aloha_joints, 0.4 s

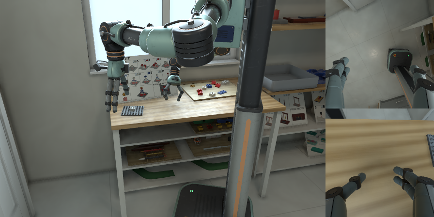R joints -13 33 80 68 -77 -37, 317 -328 39, -3 55 -84, 93 31 17, 59, tips 0 -39 145, 12 37 147, -12 38 147. L joints -8 79 126 77 -90 125, 368 395 336, 0 0 -100, 0 -100 0, 126, tips 0 75 145, 12 -74 147, -12 -74 147. Torso joints 853. Base. Camera 14 1215 717, 21 -88 -43, -97 -23 -1
[-0.137, 1.382, 2.195, 1.339, -1.568, 2.182, 1.00, 0.000, 0.075, 0.145, 0.012, -0.074, 0.147, -0.012, -0.074, 0.147, -0.220, 0.568, 1.393, 1.187, -1.344, -0.652, 0.47, 0.000, -0.039, 0.145, 0.012, 0.037, 0.147, -0.012, 0.038, 0.147, 0.853, 0.000, 0.000, 0.000]

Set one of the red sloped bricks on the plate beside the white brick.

[-0.135, 1.377, 2.194, 1.336, -1.573, 2.180, 1.00, 0.000, 0.075, 0.145, 0.012, -0.074, 0.147, -0.012, -0.074, 0.147, -0.448, 0.803, 1.346, 1.611, -1.212, -0.856, 0.47, 0.000, -0.039, 0.145, 0.012, 0.037, 0.147, -0.012, 0.038, 0.147, 0.853, 0.000, 0.000, 0.000]
